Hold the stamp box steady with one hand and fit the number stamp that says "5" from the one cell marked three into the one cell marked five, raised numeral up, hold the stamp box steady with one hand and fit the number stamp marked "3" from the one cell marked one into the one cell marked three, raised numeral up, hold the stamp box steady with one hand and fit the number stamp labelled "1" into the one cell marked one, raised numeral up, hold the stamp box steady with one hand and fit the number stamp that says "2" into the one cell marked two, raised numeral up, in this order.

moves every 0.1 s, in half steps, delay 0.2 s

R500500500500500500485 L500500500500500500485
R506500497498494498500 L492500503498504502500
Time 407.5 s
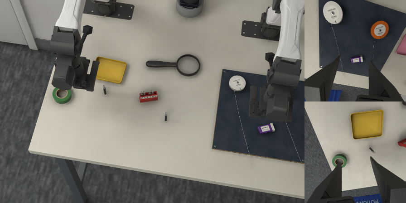C563 R447857456501600503599499483075 L592858431499600502599501483075

R515500494491482495500 L481498506494508505500
R523500494487472491500 L463500512491516507500
R527500493485466490500 L443498516485522512500
R529498489483462488500 L430498519481526514500
R531498487483462488500 L428496520482528516500
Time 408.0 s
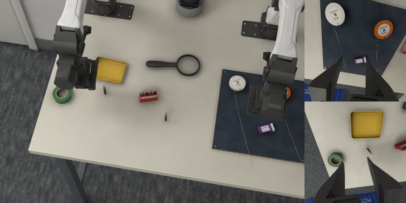C563 R449858454505600498600495496060 L588859432497600499597503476060

R531498489483460488500 L428498520482530516500
R531498489483462488500 L430498519482528516500
R529498491483462488500 L428498524481528514500
R529498491483462488500 L426496524483528514500
R529498491483460488500 L426496524484530516500
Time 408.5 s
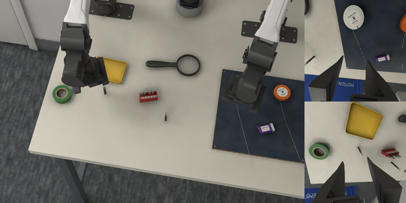C563 R456859451517598489595487527060 L570860436483598486589509454060

R529498491482462486500 L428498522482530516500
R529498491482462486500 L428498522482530516500
R529498491483462488500 L426498522482528516500
R531498489481462488500 L426498522482528516500
R529498491483462488500 L428498522481528514500
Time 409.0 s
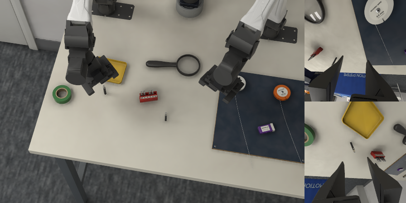C563 R462859449533593484578483560060 L551860441466591477572510432060

R529502491485462488500 L428498522483530514500
R531508491485462488500 L428498524484530516500
R531512491486462485500 L430502523484528516500
R531508491486462485500 L434508525485528514500
R531506489487462487500 L440508524487526511500
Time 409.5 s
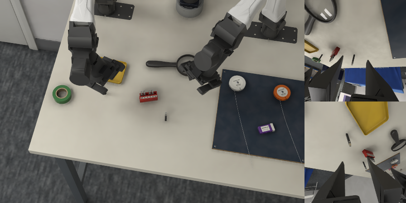C563 R468860447545588484557485581060 L535861445452584475556507417060

R529506489487462487500 L448506520489522509500
R529506489485462488500 L456506517491518507500
R529504489484462486500 L463510516493516507500
R529502489485462488500 L473514513496512504500
R527504489487464487500 L481516510498508500500
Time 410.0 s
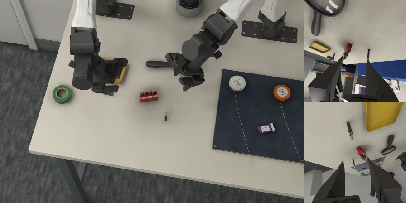C563 R475861444559580491525493597060 L522861449440576475539501408060

R523502492491472489500 L489512507500506500500
R517502492493480493500
R512502495495488494500
hold
hold
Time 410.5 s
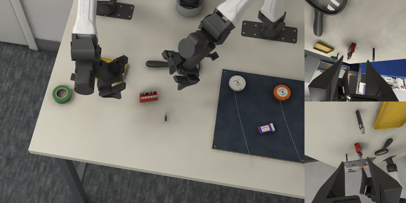C563 R478862443565576497505500600060 L519861450438575476536500407060

hold
R516506498501492494474 L481504496498508502466
R528512501501486490500 L463498490495516509500
R541522504502478484500 L442496482493526513500
R549528505502476480500 L429496477492532515500
R551540505502478482500 L421504480492532515500
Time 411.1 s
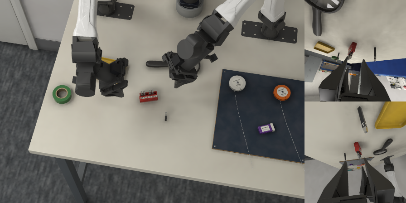C563 R481863443568573500500500600034 L517862449436574478532499405027

R547546505501484488500 L428512487493526513500
R539546506 L443520490497514510500
R529542509504498496500 L455524493
R519532508506500497500 L467522495
R513524507 L476514499
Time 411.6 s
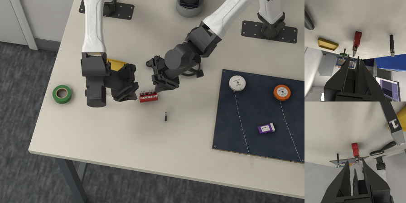C563 R491871444574566511485501599034 L502863445425566488513497401026

R511516505
L490502499500500502500
hold
hold
hold
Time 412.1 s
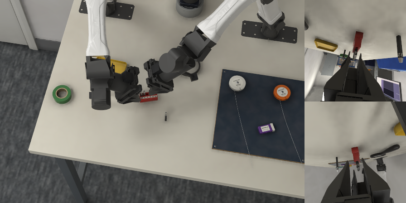C563 R493874444575566511485500599034 L498866444425565489512497401026

R509510507504500500492 L490508501500502502489
R511512511504498500500 L486512503502504502500
R511512511 L484514504
R509510509 L486512503
hold
hold
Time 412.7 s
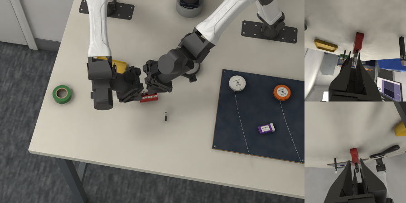C563 R494875445575566512485499599026 L497868445425565490511498401015

hold
R504502504502500500485
hold
hold
hold
R502506504
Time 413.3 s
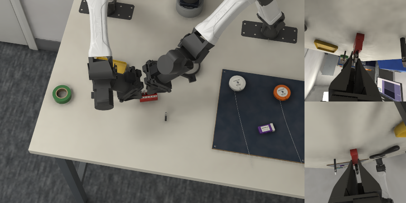C563 R494876446574566513485499599014 L497868445425565490511498401015

R498512504502498502496
R499514506504498504500
L492502501
hold
hold
L492502501500502502492
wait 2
L492504503500502500497
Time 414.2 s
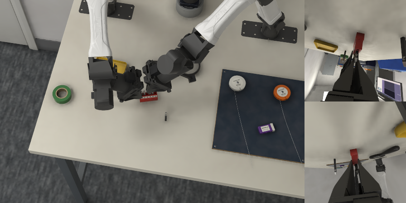C563 R494876446574566513484499599014 L497868445424565490511498401006

hold
hold
L494502501500502502508
hold
hold
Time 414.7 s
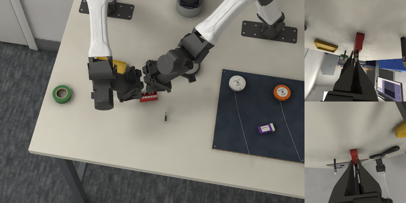C563 R494876446574566513484499599014 L497868445424565490511497401005

L492504503
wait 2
L498482496498502502500
L499462492
L500444496496504504500
L500432496
L500420496
L500414496
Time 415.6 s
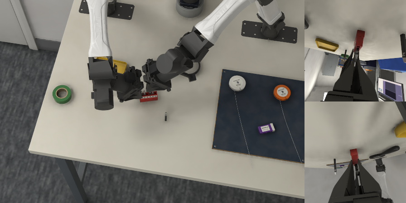C563 R494876446574566513484499599014 L497865444425565491510497401005

L500418496497500506500
L504432498
L516460500
L528486503
L529508505
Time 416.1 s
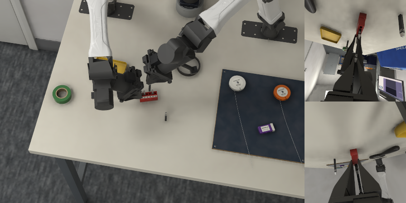C563 R494876446574566513484499599014 L498852444424564490510497401005

L519522504
L509534505500502500500
L503538506502502498500
L498526502
hold
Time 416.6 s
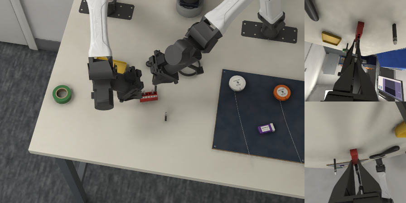C563 R494876446574566513484499599014 L502856445424565491510497401005

hold
L502516502
hold
hold
L498512500504500498504
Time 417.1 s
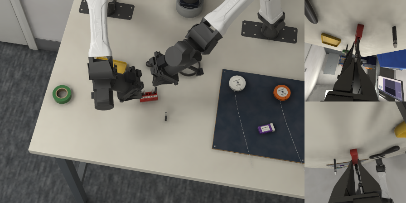C563 R494876446574566513484499599014 L502858445424564490510497401005

L496512498506498495500
L496518500
L498518496
L500520496502500500500
L500522500
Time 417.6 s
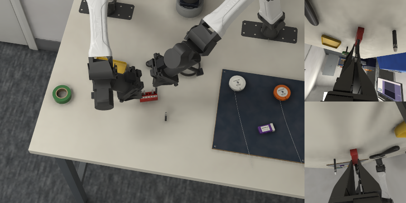C563 R494876446574566513484499599014 L502860446425566492510499401005

hold
hold
L502516500
hold
hold
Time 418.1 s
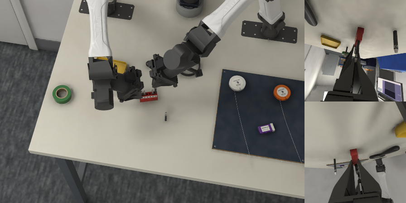C563 R494876446574566513484499599014 L502860445425566491510499401005

hold
L498524502500500498508
L496536504498502498500
L498542502
L496540504
L498534504
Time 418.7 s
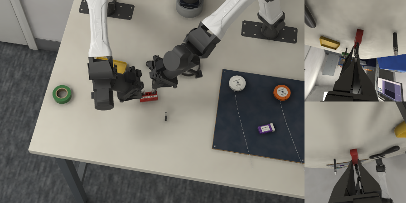C563 R494876446574566513484499599014 L502863445425566491510498401005

L498530504
L498524504
L500520504502500498519
L500520504
hold
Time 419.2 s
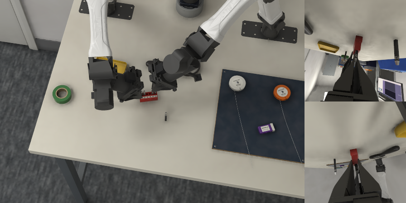C563 R494876446574566513484499599014 L501867446425565491510498400005

hold
L500518504
hold
hold
hold
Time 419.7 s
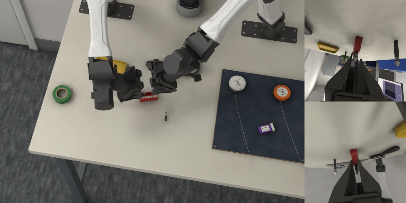C563 R494876446574566513484499599014 L501868446425565491510498400024

L494502499499500510492
L485490495498498520500
L474500505498500522500
L471506509500502518500
L470500501497502512500
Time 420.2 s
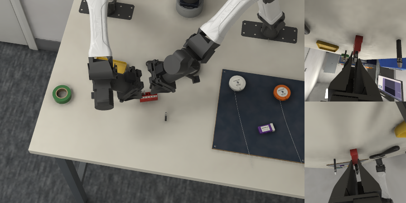C563 R494876446574566513484499599014 L500868445421561490510497401016

L474498497497500508500
L482506500
hold
hold
hold
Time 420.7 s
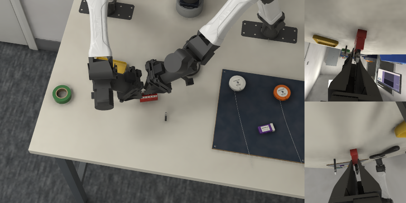C563 R494876446574566513484499599014 L495868445416553489511496401016

L494502499500500500491
hold
hold
L494504503502500500497
hold
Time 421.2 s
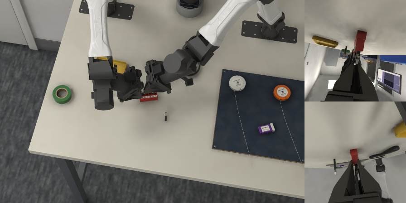C563 R494876446574566513484499599014 L494868445416553489511496401006

hold
L494504501500502500508
hold
hold
hold
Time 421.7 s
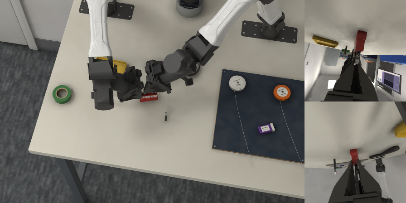C563 R494876446574566513484499599014 L494868445416553489511497401005

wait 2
L500482496500500502500
L503462490
L501444494
L501428494496500504500
L499420494
L499424494
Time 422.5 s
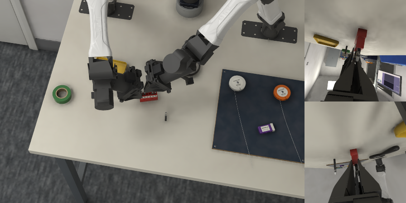C563 R494876446574566513484499599014 L495865444417555490511498401005

L506446495496500504500
L514474501
L518492502
L521502504
L514502503
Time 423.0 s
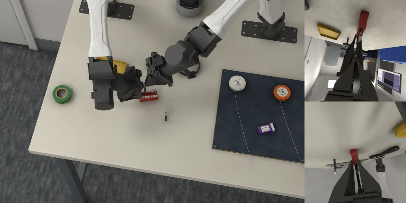C563 R494876446574566513484499599014 L496856444416553489511497401005

hold
hold
hold
L506488501500502502504
L510494503502502502500
L508508501504502500500
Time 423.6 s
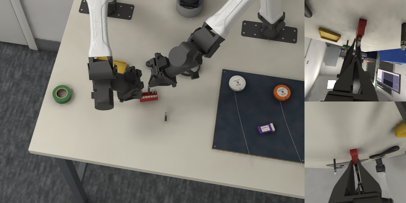C563 R494876446574566513484499599014 L499858445417554489511497401005

L502520500
L500520500
L500522500
L502522500
hold
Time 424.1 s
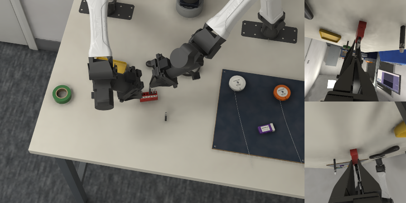C563 R494876446574566513484499599014 L500859445416554490511498401005

hold
L511532505507498491500
L519544508509498487500
L521542506509498487500
hold
L517532506
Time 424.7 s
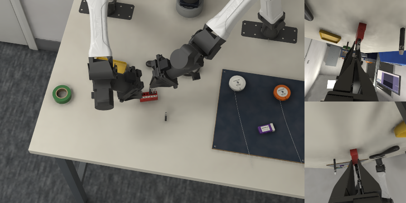C563 R494876446574566513484499599014 L500861445417555490511499401005

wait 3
L504530504503500492508
L492530503499502492500
L494538501499502494500
L496538502
L496530502
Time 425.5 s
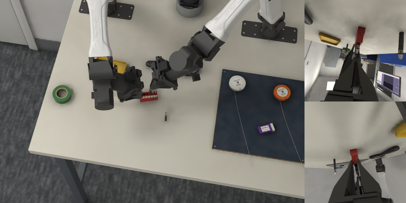C563 R494876446574566513484499599014 L500864445418556491510499401005

L498526504
L500528504
L500528504502500496519
hold
hold
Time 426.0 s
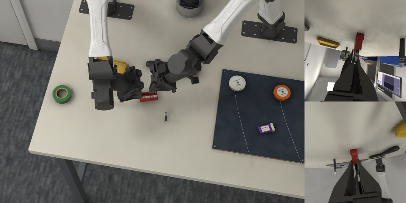C563 R494876446574566513484499599014 L499867445418556491510498400005

hold
hold
hold
R496514504504500504514
hold
hold
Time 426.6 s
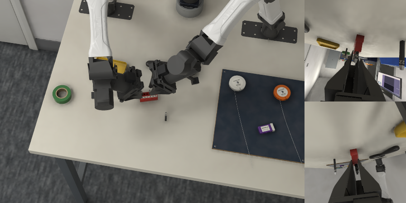C563 R494876446574566513484499599014 L499868445418557491510499400024

hold
R494500503502500502500 L512512501500500496510
R486476497498500500500 L530500499497498494500
R479450494496500500500 L538498500497498492500
R469430491 L536500496495496494500
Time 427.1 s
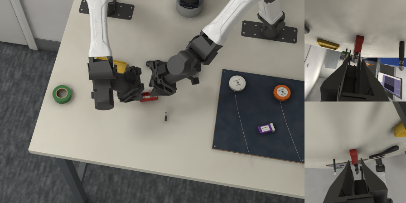C563 R493876446574566513484498599028 L500869445418557491510498400034

R463430494494508501500 L523512494496498496500
R462450498496518500500 L512524499500498496500
R462470504498530502500 L502524500
R463488510500536504500
R463498512500540504500 L504520500502500498500
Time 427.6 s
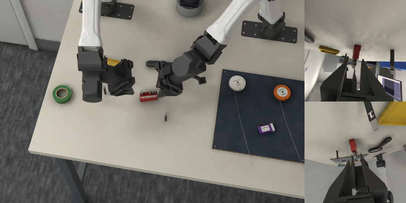C563 R485864445575566505495499600028 L505872446421561490510497401034

R463500512500542504500
R463500512500542502500 L504518504
R463498512498542502500
R463500510498540504500
R463500510498542504500
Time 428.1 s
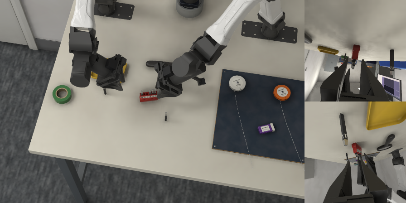C563 R478864448572567483525498597028 L505873445421561490510497401034

R463502508498542504500
R461504510500542504500
R459506510500542504500
R459506510498542502500
R463504510498540502500
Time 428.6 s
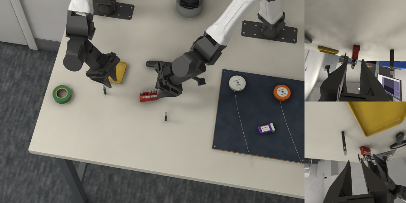C563 R470865450560569460556499583028 L505873446421561490510497401034

R465504508500536502500
R473502507500528502500
R479502506498520502500
R486500503498512502500
hold
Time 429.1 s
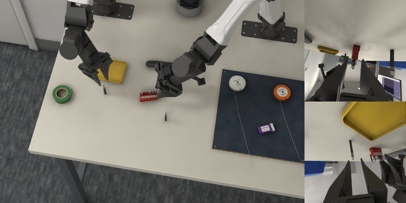C563 R462867452546570445577500564028 L505873446421561490510497401034

R494500501
hold
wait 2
R504508496500506502494 L501520506502500498492
R509516491500508502500 L497524508
R511522487 L499524506
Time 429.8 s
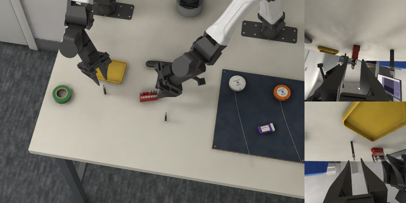C563 R462867452544570444578500562024 L505873446421561490510497401034

R513524487502504500500 L499516506502498498485
R509522493
R508518497502502502500 L501514506502500496500
L507524509505500493500
L511534513507500489496
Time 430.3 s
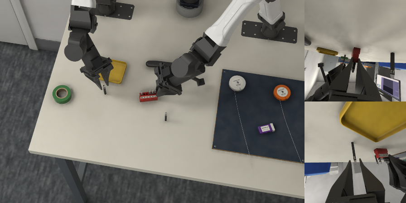C563 R464870449542570442581501559022 L504874446421561489511497401014

L513536513
R500508502502502500485
hold
hold
R500510504504500500497
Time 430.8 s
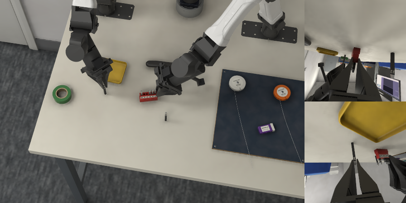C563 R464870449541570441581502559006 L504875446421561490511497401014

hold
hold
R502508504504500500508
hold
hold
hold
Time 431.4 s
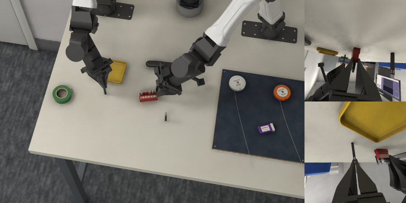C563 R464870449541570441581502559005 L504875446421561490511497401014

hold
R508484501500496500504
R516464496498490500500
R530462497498476500500
R542472496498464500500
R550480497498458500500
R552486497500458500500
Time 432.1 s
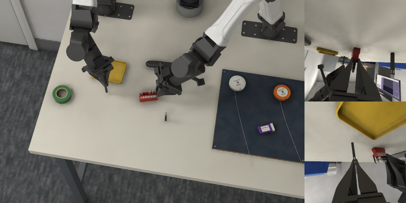C563 R466867449544571445577501564005 L504875446421561490511497401014

R552488501500458500500
R550490501500456498500
R550488501502456498500
R548486501502458500500
R548486501500458500500
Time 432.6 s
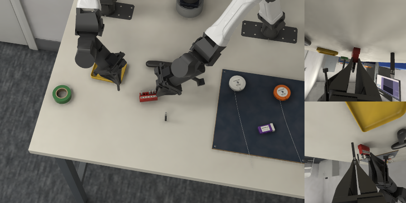C563 R478864449560571463551502586005 L504875446421561490511497401014

R549488503500456498500
R548488501500456498500
R550488501500456500500
R550488501500458500500
R548488499502460498500
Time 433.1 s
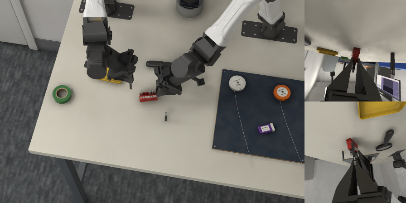C563 R489861450569571489515501599005 L504875446421561490511497401014

R541494490502468498500
R532502481502478498500
R522506482
R515506486502496498500
hold
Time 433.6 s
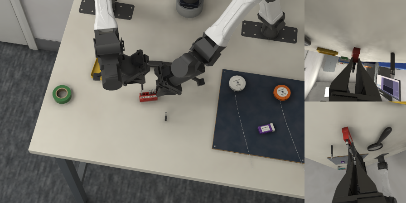C563 R498860448569572507489501599005 L504875446421561490511497401014

R508500495502500498500
R508500497
hold
hold
R500504496
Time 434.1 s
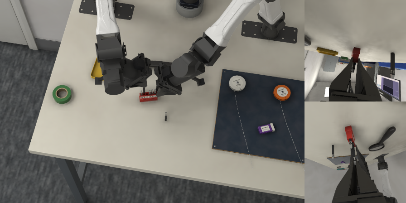C563 R499860446569572507489501599005 L504875446421561490511497401014

R495508494500500496500
R498512496
R498518498502502498500
R498520502
R498518502
hold
